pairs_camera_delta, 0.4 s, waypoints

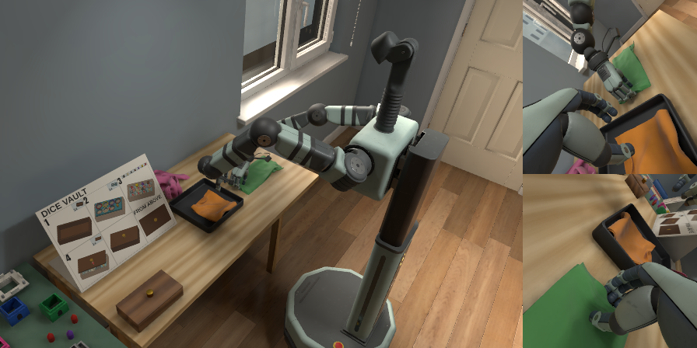R -89 47 1842, -4 77 63, -60 48 -64, 24, tips 13 21 105, 18 59 106, 4 57 105, -10 56 102. L -154 41 1629, -6 73 68, -26 65 -72, 41, tips 13 -13 104, 20 -66 105, 5 -66 105, -8 -34 55. Base. Camera 1194, 8 -78 -62

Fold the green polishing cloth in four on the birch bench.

R: position x=+5 y=-1 z=+8 rotation rx=+0.3 ry=+0.3 rz=-0.3 grip=-24 thumb thumb_x=+1 thumb_y=+19 thumb_z=-5 index index_x=-1 index_y=-12 index_z=-3 middle middle_x=+0 middle_y=-7 middle_z=-1 ring ring_x=+0 ring_y=-6 ring_z=+0 | L: position x=+0 y=+0 z=+0 grip=+1 thumb thumb_x=+0 thumb_y=+0 thumb_z=+0 index index_x=+0 index_y=+0 index_z=+0 middle middle_x=+0 middle_y=+0 middle_z=+0 ring ring_x=+0 ring_y=+0 ring_z=+0 | base forward=+0 left=+0 turn_left=+0.0
